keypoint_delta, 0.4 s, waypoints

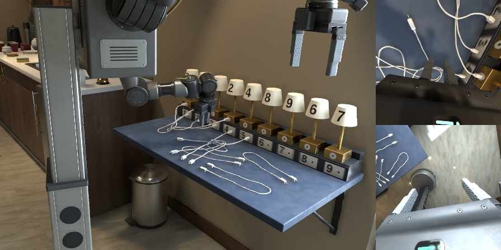R 281 112 752, 0 100 0, 35 0 -94, 110. L 93 506 1503, -3 96 28, 66 -20 72, 25. Base. Camera 604, 1 33 94, 100 -3 0

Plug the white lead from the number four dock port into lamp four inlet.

R500500500 L424523523437514453477497430 B500500500
